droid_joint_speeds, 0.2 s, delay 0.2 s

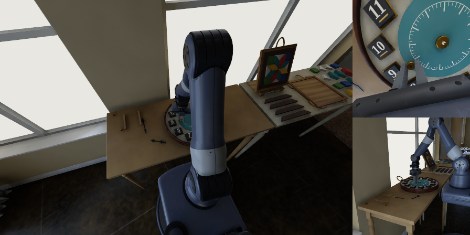R joints 7 40 102 1 39 -168, 454 -44 68, 0 1 -100, -33 -94 -1, 19. Torso joints 516. Base. Camera 10 131 734, 56 -18 -81, -30 -95 0

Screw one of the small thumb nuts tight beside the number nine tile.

[-0.01, 0.02, -0.01, 0.00, -0.01, 0.01, 1.00, 0.000, 0.000, 0.000, 0.00]
